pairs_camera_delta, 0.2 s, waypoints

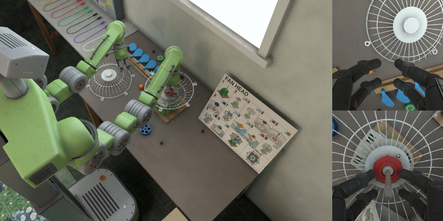R 34 -107 1485, 0 53 85, 15 -84 53, 35, tips 19 -26 147, 18 26 147, -18 26 146, -18 -25 147. L -233 -244 1564, 0 54 84, -37 -78 50, 20, tips 19 18 147, 18 -18 146, -18 -18 147, -18 18 147. Base. Camera 1350, 0 -54 -84

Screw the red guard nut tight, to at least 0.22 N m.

R: position x=-2 y=-8 z=+4 rotation rx=-0.1 ry=-15.3 rz=-24.1 grip=+1 thumb thumb_x=+0 thumb_y=+0 thumb_z=+0 index index_x=+0 index_y=+0 index_z=+0 middle middle_x=+0 middle_y=+0 middle_z=+0 ring ring_x=+0 ring_y=-1 ring_z=+0 | L: position x=+0 y=+0 z=+0 grip=+1 index index_x=+0 index_y=+0 index_z=+0 middle middle_x=+0 middle_y=+0 middle_z=+0 ring ring_x=+0 ring_y=+0 ring_z=-1 | base forward=+0 left=+0 turn_left=+0.0
